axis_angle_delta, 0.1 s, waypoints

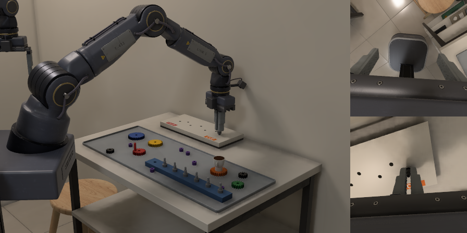R 353 -692 53, 0 0 -100, -87 -49 0, 7. L 445 27 242, 0 0 -100, 0 -100 0, 110. Base. Camera -1173 -499 615, 95 -2 -32, -3 -100 -1

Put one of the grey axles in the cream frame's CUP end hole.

right position: 0.0 0.0 -0.8; rotation: 0.31 0.22 0.92 0.6; gripper: 0.0
left position: 0.0 0.1 0.0; rotation: -0.72 -0.69 0.01 0.1
base: 0.1 0.0 0.0
